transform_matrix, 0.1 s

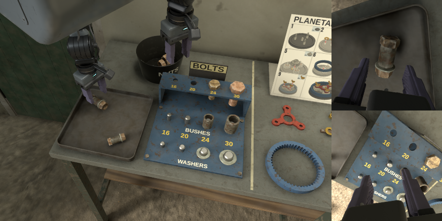R 317 -6 263, 0 0 -100, 97 -25 0, 46. L 137 215 67, 0 -4 -100, 100 7 0, 53. Base. Camera -185 -409 804, 46 42 -78, 67 -74 1
right matrix: 0.254 0.967 -0.001 0.317 0.967 -0.254 -0.003 -0.006 -0.003 0.000 -1.000 0.263; gripper: 0.046
left matrix: -0.070 0.998 0.003 0.137 0.997 0.070 -0.043 0.215 -0.043 0.000 -0.999 0.067; gripper: 0.053
base: 0.000 0.000 0.000

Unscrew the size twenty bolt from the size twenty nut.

left matrix: -0.078 0.997 0.005 0.137 0.996 0.078 -0.043 0.220 -0.043 0.002 -0.999 0.037
